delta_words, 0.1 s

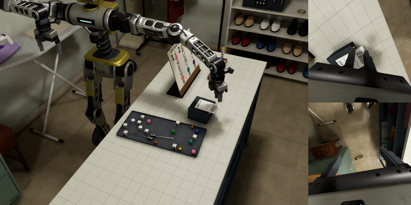R -572 781 1379, 0 100 0, 91 0 -41, 110. L 298 989 1202, 14 99 4, 32 0 -95, 24. Base. Camera 1113, -2 64 77, 100 4 0

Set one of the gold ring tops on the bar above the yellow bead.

R right 0 L left 33 up 2 near 43 cw 6 tipleft 1 B500500500
